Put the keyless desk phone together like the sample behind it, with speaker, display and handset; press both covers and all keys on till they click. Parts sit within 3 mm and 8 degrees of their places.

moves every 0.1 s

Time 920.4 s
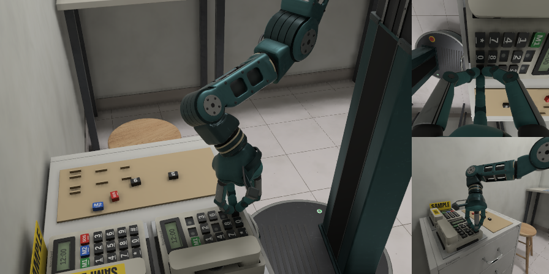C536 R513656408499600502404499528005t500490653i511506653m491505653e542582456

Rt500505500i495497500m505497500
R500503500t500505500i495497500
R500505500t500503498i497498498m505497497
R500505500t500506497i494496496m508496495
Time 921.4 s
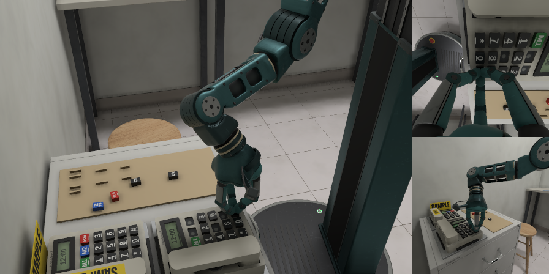C536 R513657408500600500404500528000t500493653i507504653m494504653e542582456

R501498499t500506497i493496496m508495496
R499490500500502500500t500497499i501501498m499500498
R488484506500511500500t500488500i509505500m490506499
R477484514500522500500t500486499i512507500m487507499
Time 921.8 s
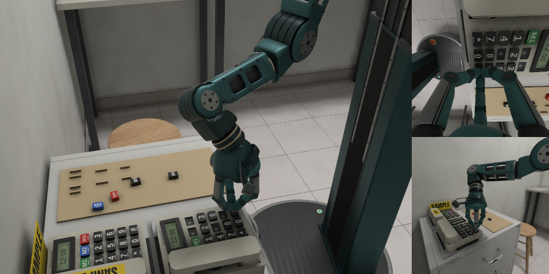C536 R512655408500600500405500531001t500491653i508505652m493504653e543583458

R469490518499529500500t500489500
R466497519499532500500
R465500519500533500500
R465501519501533500500
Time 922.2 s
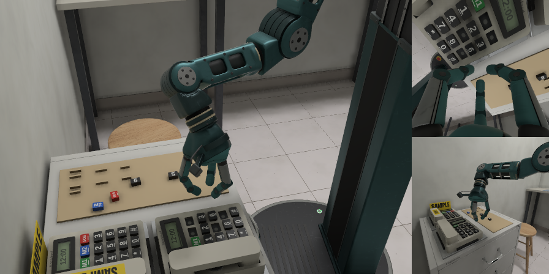C536 R497651417500600500432500573028t500478653i519511652m481511652e540583464

R465500519500534500500
R466500519500534501500
R466500519500533501500
R466500519500533500500
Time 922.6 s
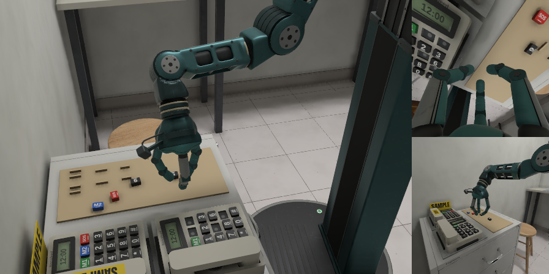C536 R482651426500600500478500597028t500478653i519511652m481511652e537583469

R465500519500533500500
R465500519500533501500
R465500519501533501500
R466501519501532501500
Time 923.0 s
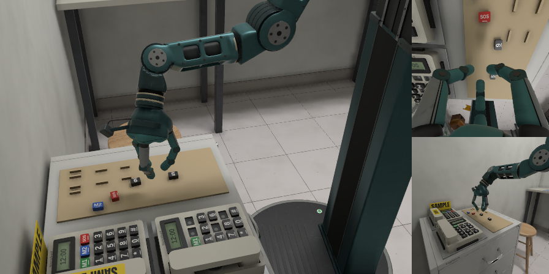C536 R466651435501600500529500596028t500478653i519511652m481511652e533582471

R468505518500531501500
R471510516500528501500
R481514510500518500500
R492515504500508500500
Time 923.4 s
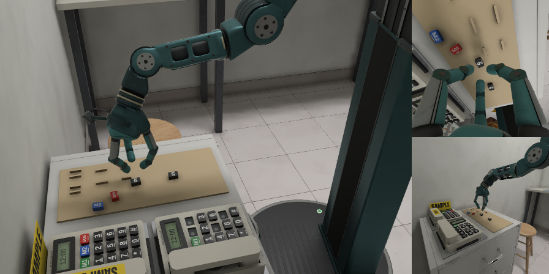C536 R454655442501600499563500577028t500478653i519511652m481511652e526578471

R498510501
hold
R501500500501500501500
hold
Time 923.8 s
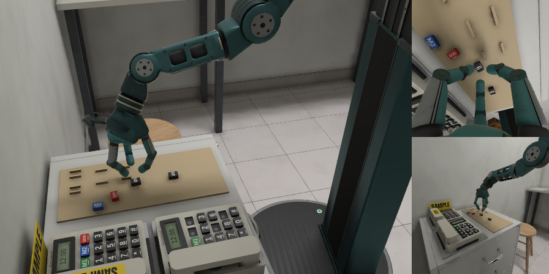C536 R454658442500600500565500576028t500478653i519511652m481511652e525578471

R500500500500500500500
hold
R500501500
R500509502
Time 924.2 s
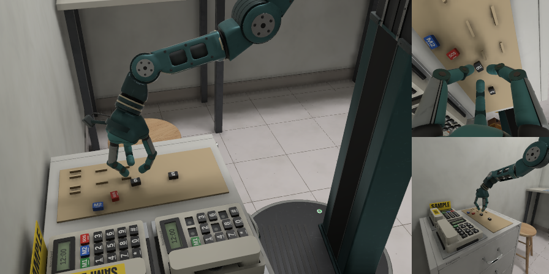C536 R454658442500600500565500576028t500478653i519511652m481511652e525578471

R500516503
R500516502
R500513501
hold
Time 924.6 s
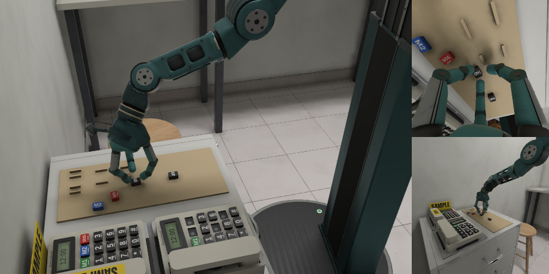C536 R454664443500600500565500576028t500478653i519511652m481511652e521575470

R500502500
R500500500
Rt500503500i498499500m502499500
Rt500505500i496498500m504498500
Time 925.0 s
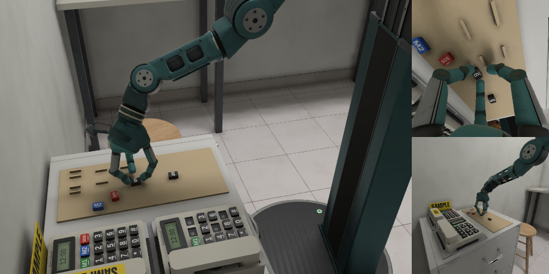C536 R454665443500600500565500576027t500478653i519511652m481511652e521575470

Rt500505500i496498500
Rt500505500i496498500m504498500
Rt500501500i499500500m501500500
Rt500503498i496498498m504497498
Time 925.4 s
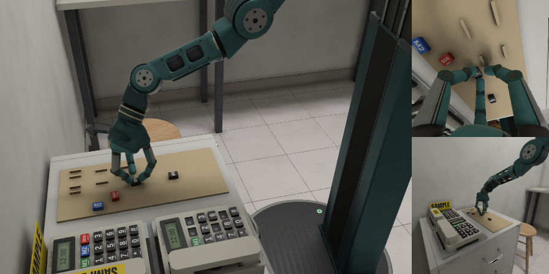C536 R454665443500600500565500576019t500483653i515509652m484509653e521575470

Rt500504498i495497498m505497498
hold
Ri498499499
hold
hold
